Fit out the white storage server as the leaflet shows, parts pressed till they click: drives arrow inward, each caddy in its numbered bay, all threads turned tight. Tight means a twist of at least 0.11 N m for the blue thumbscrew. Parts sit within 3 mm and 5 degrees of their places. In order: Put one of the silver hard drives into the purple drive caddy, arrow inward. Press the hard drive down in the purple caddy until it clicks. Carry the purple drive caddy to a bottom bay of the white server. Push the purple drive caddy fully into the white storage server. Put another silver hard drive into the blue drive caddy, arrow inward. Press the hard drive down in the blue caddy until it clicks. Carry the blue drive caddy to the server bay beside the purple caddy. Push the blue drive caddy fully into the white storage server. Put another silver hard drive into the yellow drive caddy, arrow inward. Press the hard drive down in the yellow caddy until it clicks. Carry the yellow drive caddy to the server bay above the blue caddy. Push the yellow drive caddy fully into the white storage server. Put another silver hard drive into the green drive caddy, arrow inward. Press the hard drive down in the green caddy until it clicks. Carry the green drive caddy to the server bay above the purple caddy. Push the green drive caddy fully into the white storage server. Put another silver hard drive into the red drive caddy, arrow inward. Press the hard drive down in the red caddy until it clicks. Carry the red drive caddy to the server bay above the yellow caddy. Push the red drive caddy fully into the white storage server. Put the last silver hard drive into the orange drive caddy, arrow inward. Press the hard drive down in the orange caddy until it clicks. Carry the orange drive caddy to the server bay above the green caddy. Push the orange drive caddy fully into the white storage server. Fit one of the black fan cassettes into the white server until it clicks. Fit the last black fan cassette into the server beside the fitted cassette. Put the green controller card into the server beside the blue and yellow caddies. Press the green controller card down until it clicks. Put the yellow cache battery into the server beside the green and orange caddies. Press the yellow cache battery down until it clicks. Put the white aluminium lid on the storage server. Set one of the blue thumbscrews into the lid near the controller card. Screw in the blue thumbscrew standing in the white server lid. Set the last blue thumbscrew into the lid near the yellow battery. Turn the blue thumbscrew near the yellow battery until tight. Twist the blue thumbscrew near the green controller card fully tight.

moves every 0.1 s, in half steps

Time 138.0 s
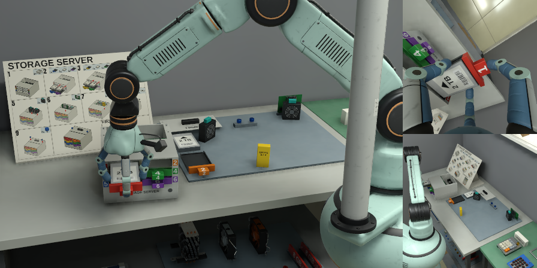C526 R459666521498600506424502435075t500453646i537521646m460523646e535558522

R494498532
R493498539
R492498541
R494498536
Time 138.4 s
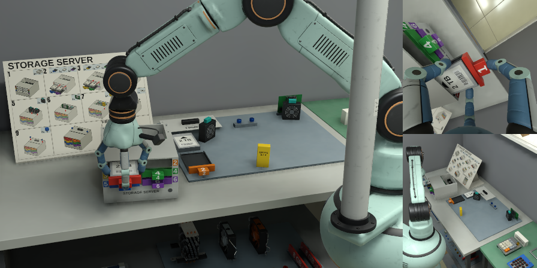C526 R457666529498600506424502435075t500452646i537521646m460522646e534559526

R495500530
R497500515
hold
hold
R500500500500500500500t500513498i490493498m514488496
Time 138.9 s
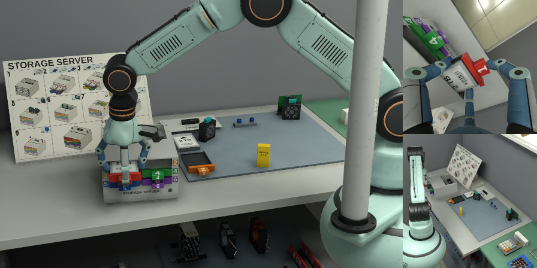C526 R456666533498600506424502435075t500452646i537521646m460522646e534560528

Rt500504500i497498500m505496500
R500498500t500499500i501501500m499501500
Rt500497500i503502500m497502500
Rt500495500i504502500m496502500
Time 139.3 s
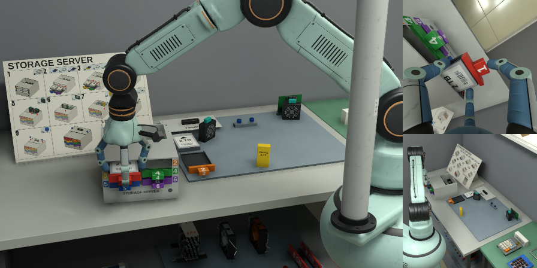C526 R456666533498600506424502435080t500450647i539522646m458524647e534560528

Rt500491500i510506500m492505500
Rt500494500
Rt500498500i506504500m496503500
hold
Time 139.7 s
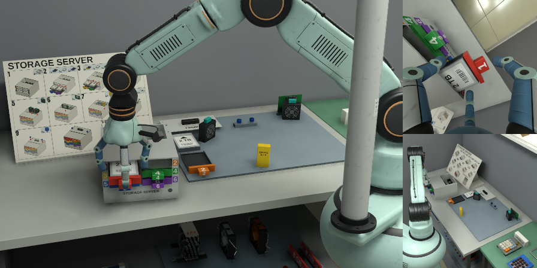C526 R456666533498600506424502435096t500443647i548527646m451528647e534560528

hold
R500500498
R503502487
R506502474
R509504453
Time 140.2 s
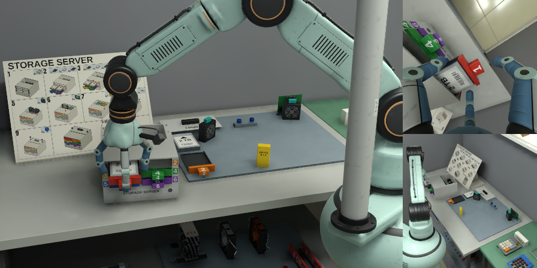C526 R457666529498600506424502435096t500444647i548527646m451528647e534559526

R513506433
R513510427
R516514430
R526514455500506500500
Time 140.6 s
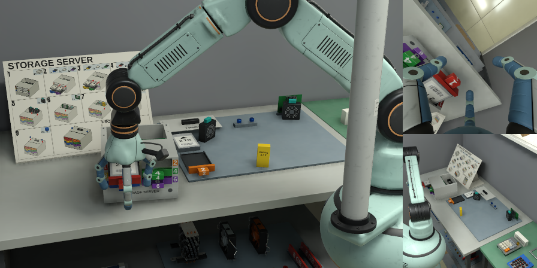C526 R460669515498600506424502435096t500444647i548527646m451528647e534558519

R538510478500512500500
R551506498498518500500
R553504506498520500500
R532498515
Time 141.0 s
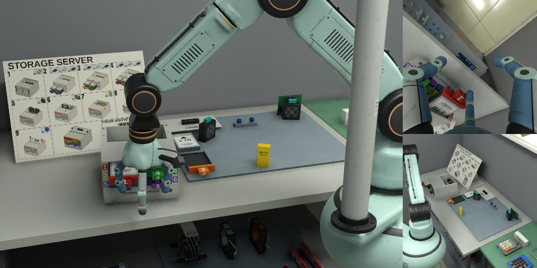C526 R471670513498600506416501445096t500444647i548528646m451528647e539553519

R507494521500504498500
R497494523
R494492526
R493492539
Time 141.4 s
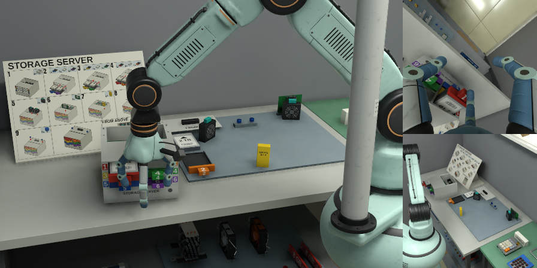C526 R470668519499600506416502446095t500444647i548528646m454528647e540552521

R491496547m497499500
R492498543m496499500
R494500532
R496500524
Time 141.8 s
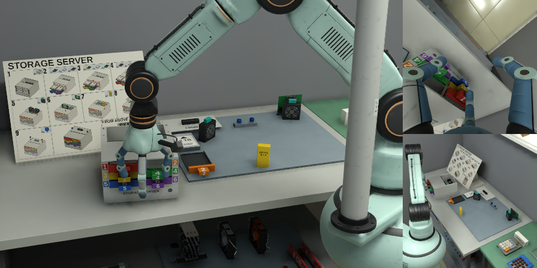C526 R469668527499600505416502446095t500444647i548528646m452527647e540552525

R496500517
hold
Rm498501499
R500500500
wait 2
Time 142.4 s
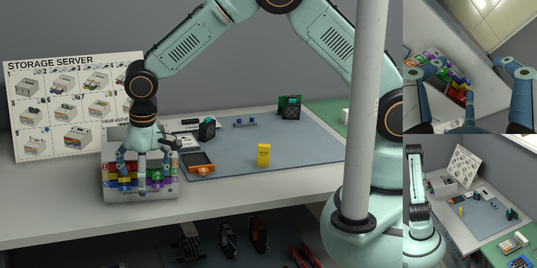C526 R468668529499600506416502446096t500444647i548528646m451528646e539553526

R503498485t500502500i496498500m503498500
R506492476500502500500t500508500i490494500m510494500
R510468500498508500500t500514499i482490498m519490499
R513446538496514501500t500518498i479488497m522487497
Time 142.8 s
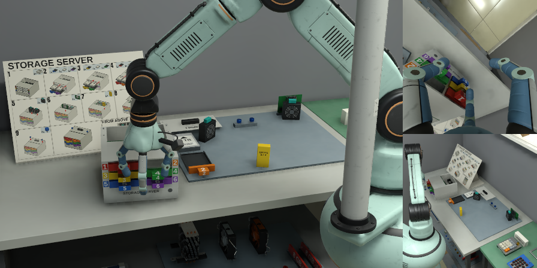C526 R470665527499600505415502448078t500451647i539523646m460523646e541550526

R517450578492522500500t500496500i507504500m494503500
R519466604489530498500
R519484619489532498500t500488501i515509502m485509502
R520492623489534498500
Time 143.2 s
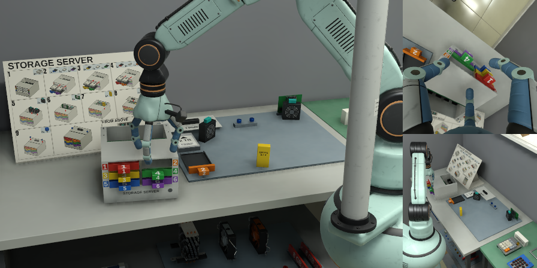C526 R474657547499600499406499466086t500449647i544525646m456525646e547547536

R520496623489534497500
R522496622491534496500
R521496620491532496500
R519494621491532496500
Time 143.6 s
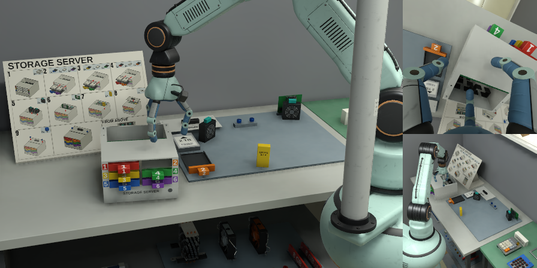C526 R478656574500600490400499491090t500447647i546526647m454526647e548550550

R519500621490534494500
R519504621490534494500
R519512619492532494500
R520522617492530494500
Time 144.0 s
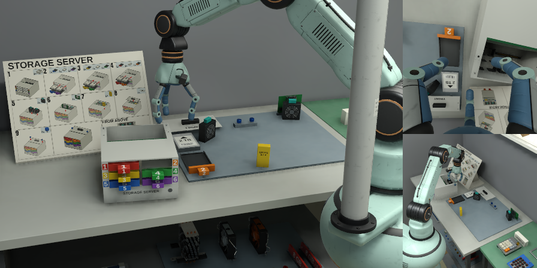C526 R483657600501598482401504517090t500447647i546526647m454526647e548560565

R518544607492528494500
R515564597492526494500
R513580585495522495500
R512582573497520495500
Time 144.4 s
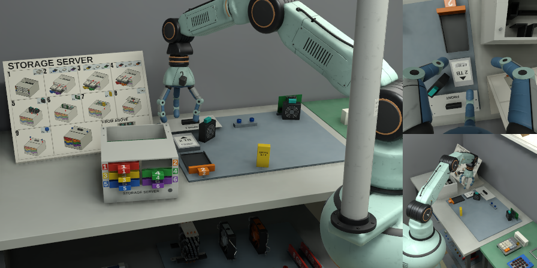C526 R486667619502597476406510533090t500447647i546526647m454527647e546579580

R508564551497514497500
R506540532498508499500
R501518514500504500500
hold
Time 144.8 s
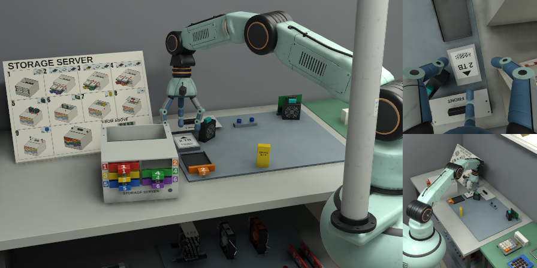C526 R488679629502596474410513542090t500447647i546526647m454527647e545592586

R500500500
hold
hold
R498516500
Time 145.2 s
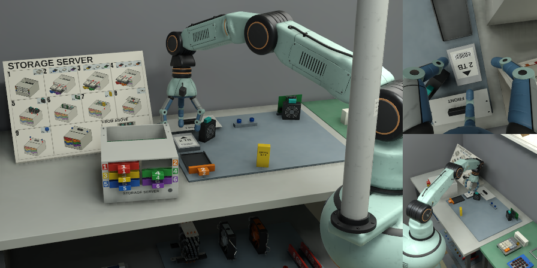C526 R488679630502597474410513542090t500447647i546526647m454527647e545592586

R496532501500498500500
R496536501
R498532500
R501520494
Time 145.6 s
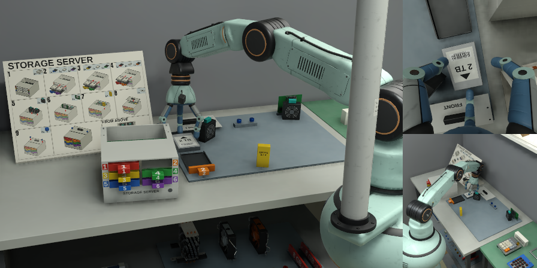C526 R488686630502597474410513541090t500447647i546526647m454527647e544597587

R503506489
R503498487
R503498489
R502484493
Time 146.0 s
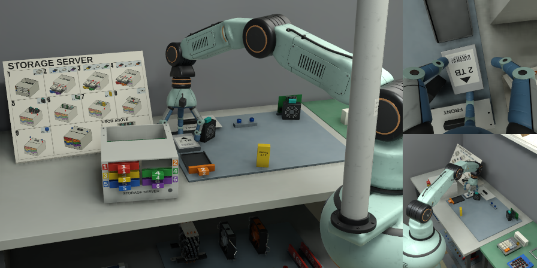C526 R488687627502597474410513541091t500447647i546526647m452528647e544594586

R500472498m502498500
R500468500m503498500
R500470502m501499500
R500480500
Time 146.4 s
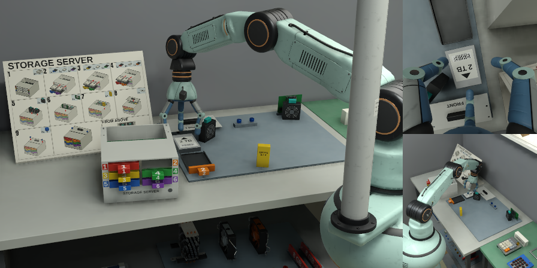C526 R489681627502597474410513541089t500447647i546526647m454526647e545590585

hold
R500500500
hold
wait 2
R502502500507494502500
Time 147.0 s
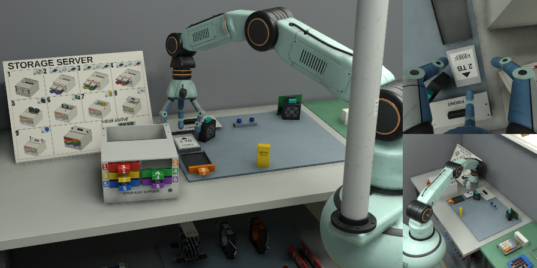C526 R489680627502597474410513541089t500447647i546526647m454526647e545590585

R504506501515488504500
R509512502526480504500
R511516502532474505500
R511512502528476505500
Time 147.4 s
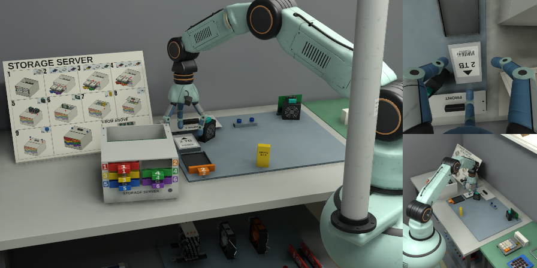C526 R490682628501600491404504529089t500447647i546526647m454526647e546579581

R508508500519484504500
R504504499508492500500
hold
hold
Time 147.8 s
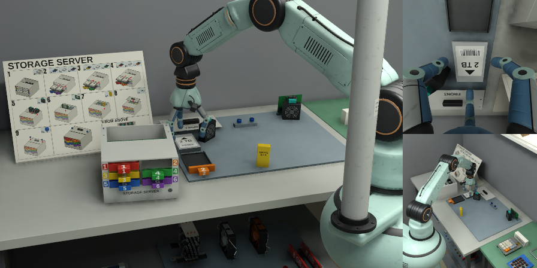C526 R491683628500600500402500521089t500447647i546526647m454526647e546575578

hold
hold
R500508500
R498516500
R498524500
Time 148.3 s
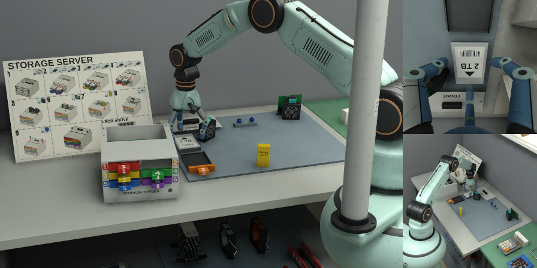C526 R491686628500600500402500521089t500447647i546526647m454526647e546576579

R498526500502502500500
R500522500
R500516500
R500510500
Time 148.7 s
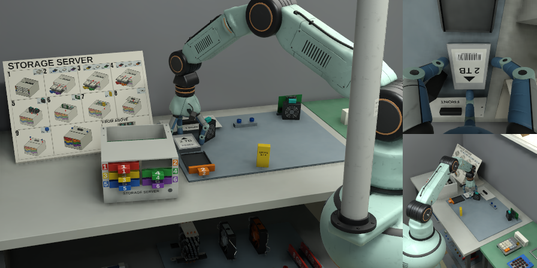C526 R491690628501600500402500522089t500447647i546526647m454526647e545579579

hold
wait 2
Rt500505500i496498500m504498500
hold
Rt500505500i496498500m504498500
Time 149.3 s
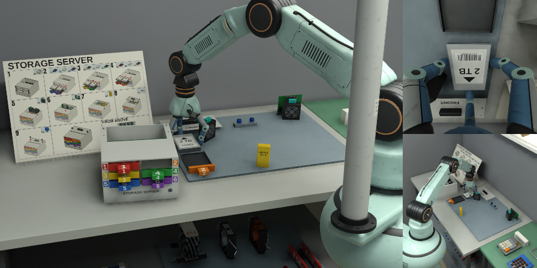C526 R491690628500600500402500522083t500450647i543525647m457525647e545579579

Rt500499500i496497500m504498500
Rt500499500i496497500m504497500
Ri496497500m500500499
Rt500504499i496498499m504498499
Rt500511499i488494498m512493498
Rt500516498i481489495m520489496
Rt500517497i480488494m521488495
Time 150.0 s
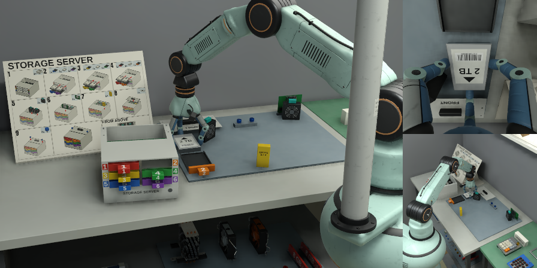C526 R491690628500600500402500522077t500452646i539523647m460523646e545579579

hold
hold
R500488500t500515498i481488495
R502476500
R503464495
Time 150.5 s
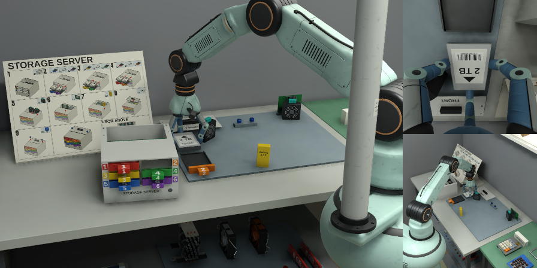C526 R491689628500600500402500522076t500452646i538523646m460523646e545578579

R507452486
R514440472
R521436458498502500500
R530468437
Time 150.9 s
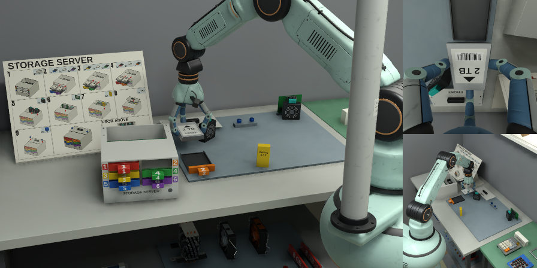C526 R493676623500600500403500523076t500452646i539523646m461523646e549566574

R536512421500504500500
R536536419
R532540428500502498500
R523530449498502499500
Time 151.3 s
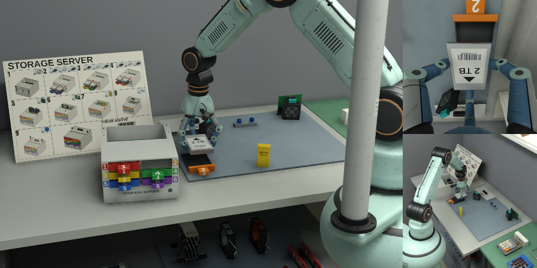C526 R501682606500600501403500525076t500452646i539523646m461523646e551558567

R515518470
R507508486
hold
hold
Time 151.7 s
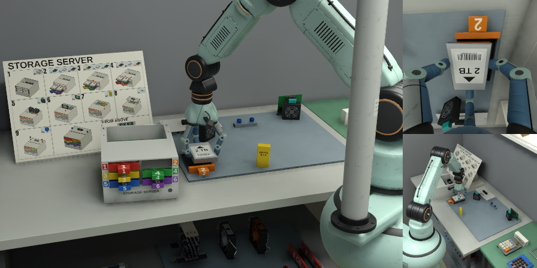C526 R503684602500600500403500525076t500452646i539523646m461523646e551557566

hold
Ri481487495m520490495
hold
hold
R488502493502500500500
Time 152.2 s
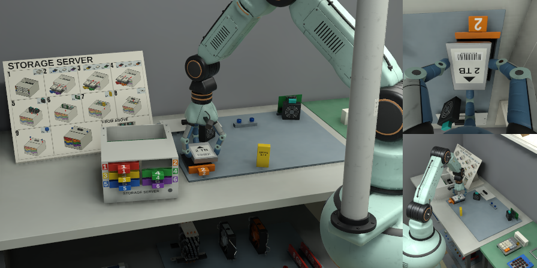C526 R503684602500600500403500525076t500452646i539522646m461523646e551557566

R477506489
R482512492500498498500
R493518498
R500520500500500500500
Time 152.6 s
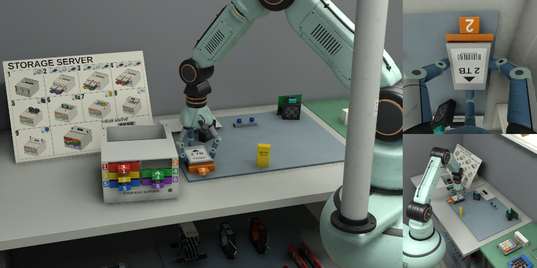C526 R500687600501600500403501524076t500452646i539522646m461523646e548560566

R500514500
hold
hold
R500506500t500508499i490494499m510495499
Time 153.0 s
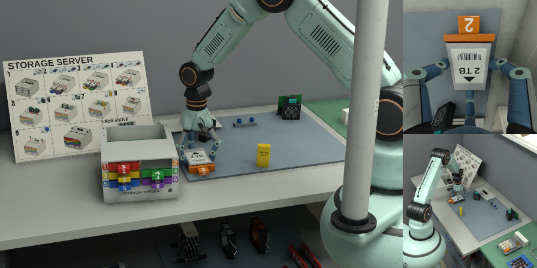C526 R499688600501600500403501525076t500452646i539522646m461523646e547561566

Rt500500499i500500501m501500500
Rt500498500i502501500m498501500
Rt500496500i503502500m496502500
hold
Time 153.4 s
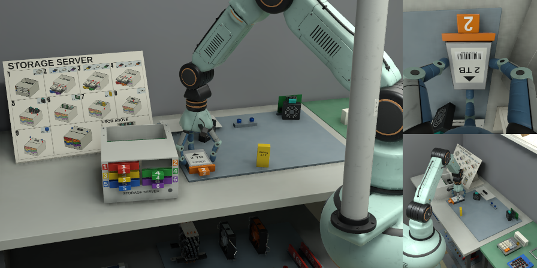C526 R499689600501600500403501525081t500449646i541524647m459524646e547561566

Ri502501500
Rt500501500i502501500m498501500
Rt500501500i502501500m498501500
R500496500
R500488500
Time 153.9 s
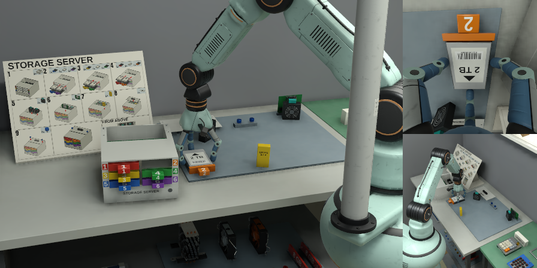C526 R499689600501600500403501525086t500448646i544525647m456526646e547561566

R500484500
R500482500
R500486500
hold
